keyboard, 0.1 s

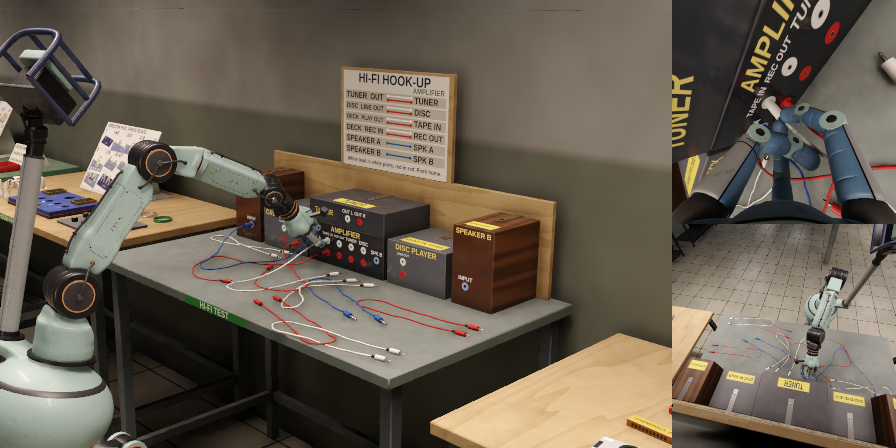R -49 672 2474, 52 70 49, -51 71 -48, 14, tips 0 28 100, 8 -1 140, -9 0 141. Base. Camera 745, 0 24 97, 100 0 0

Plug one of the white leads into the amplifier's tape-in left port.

> x8 index 10 3 5 middle -9 3 4
